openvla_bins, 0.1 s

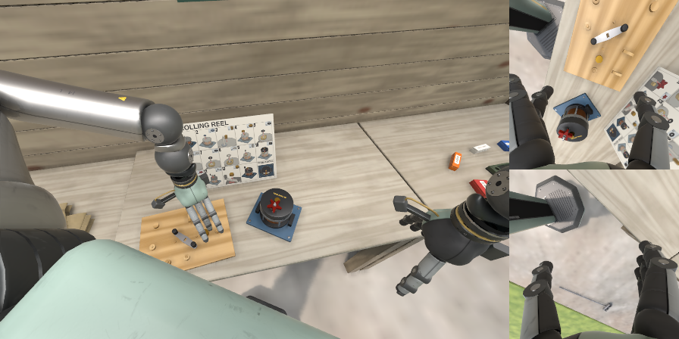R 322 175 409, -1 63 78, 58 -63 52, 126, tips 0 -75 145, 23 74 147, 0 74 147, -23 74 147. L -169 119 607, 1 64 77, -54 -64 54, 126, tips 0 73 145, 23 -102 129, 0 -71 146, -23 -102 129. Base. Head 20 51. Camera 1611, 0 -63 -78

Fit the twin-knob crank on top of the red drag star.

128 128 128 128 128 128 255 128 128 128 128 128 128 128 128 128 128 128 128 113 141 137 128 118 113 255 128 128 128 128 128 128 128 128 128 128 128 128 128 128 128 128 128
